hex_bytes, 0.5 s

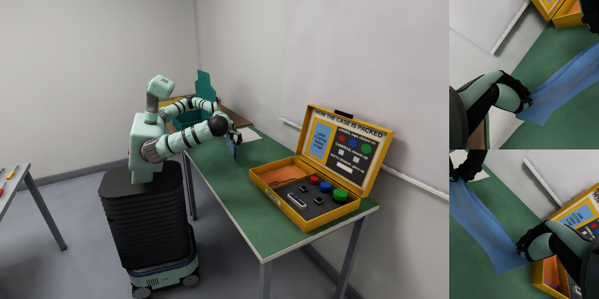R 40 615 1252, 0 100 0, 96 0 28, 0, tips 13 37 103, 18 48 105, 4 47 104. L 8 614 1417, 0 100 1, -96 0 -27, 1, tips 13 -34 103, 18 -47 105, 4 -48 104. Base. Camera 1556, -2 46 89, 100 4 0

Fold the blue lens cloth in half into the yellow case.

8077FC7FD800800800FFF8008008008008008008008008007F98047FE800800800FFF800800800800800800800800800800800800
